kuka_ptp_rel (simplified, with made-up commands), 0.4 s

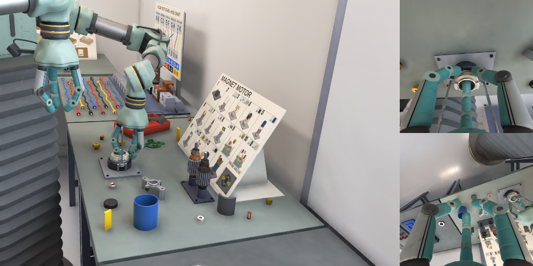R joints 96 29 -83 111 -123 121 132, 441 -97 1082, 0 0 -100, 0 100 0, 24, tips 0 -20 147, 17 10 147, -17 10 147. L joints 70 47 -92 114 -133 94 26, 405 202 853, -7 -7 -100, 97 -24 -5, 26, tips 0 20 146, 17 -10 146, -20 -11 146. Torso joints 417. Base. Camera 1136 -722 1378, -44 83 -36, 87 49 8

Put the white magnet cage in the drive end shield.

R: GRIP(24.2)
L: PTP_REL {A1 5.36, A2 1.97, A3 0.87, A4 3.17, A5 3.12, A6 4.51, A7 -2.42}
L: GRIP(28.5)
L: SET_middle({middle_x 3.1, middle_y 1.7, middle_z -0.5})
